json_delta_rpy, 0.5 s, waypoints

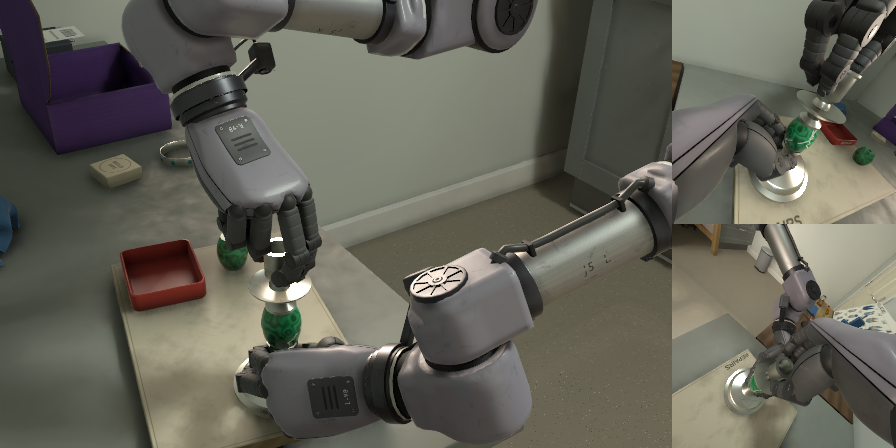R 589 -122 168, 0 -1 -100, -13 99 0, 27, tips 15 26 124, 23 70 126, 5 66 125, -12 43 56, -28 40 51. L 590 -117 58, -18 -85 -50, -97 22 -3, 16, tips 15 -29 124, 21 -57 125, 5 -63 126, -12 -43 56, -28 -40 51. Base. Camera 870 392 562, -48 -71 -52, -83 56 0

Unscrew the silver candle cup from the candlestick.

{"right": {"position": {"x": -2.1, "y": 0.2, "z": -0.8}, "rotation": {"roll": 0.4, "pitch": 0.2, "yaw": -54.1}, "grip": 0.25, "thumb": {"thumb_x": -0.1, "thumb_y": -1.5, "thumb_z": 0.1}, "index": {"index_x": -0.1, "index_y": -5.7, "index_z": -0.7}, "middle": {"middle_x": 0.0, "middle_y": -1.0, "middle_z": 0.0}, "ring": {"ring_x": 0.0, "ring_y": -3.0, "ring_z": 10.0}, "little": {"little_x": 1.0, "little_y": -2.0, "little_z": 9.0}}, "left": {"position": {"x": -3.0, "y": 0.8, "z": -4.0}, "rotation": {"roll": 0.2, "pitch": 0.6, "yaw": 0.0}, "grip": 0.01, "thumb": {"thumb_x": 4.4, "thumb_y": -27.5, "thumb_z": -10.2}, "index": {"index_x": -1.0, "index_y": 16.9, "index_z": -7.0}, "middle": {"middle_x": 0.0, "middle_y": 9.1, "middle_z": -2.4}, "ring": {"ring_x": 0.1, "ring_y": 0.0, "ring_z": -0.1}, "little": {"little_x": 0.4, "little_y": 0.8, "little_z": 0.5}}, "base": {"forward": 0.2, "left": -0.2, "turn_left": 0.0}}
